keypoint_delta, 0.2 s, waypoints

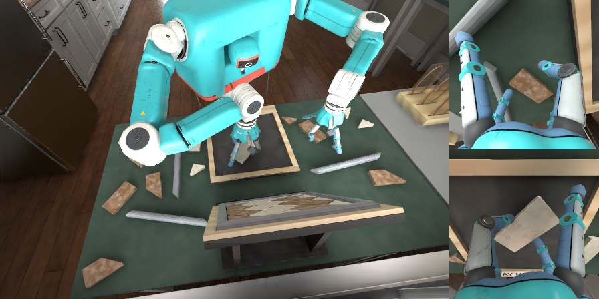R 43 573 423, 1 100 0, -79 1 61, 48, tips 0 -30 123, 85 0 117, 0 31 123, -89 0 115. L 317 573 473, 0 100 0, -90 0 -43, 63, tips 0 39 123, 90 0 114, 0 -38 123, -92 0 112. Base. Camera 629, -4 81 59, 100 5 0

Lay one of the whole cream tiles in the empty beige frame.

R501523502489500508511499489t500505498i505500497m500492498r499500500 L498499554500500494505499503t500499499i504500496m500499500r496500496 B500500501
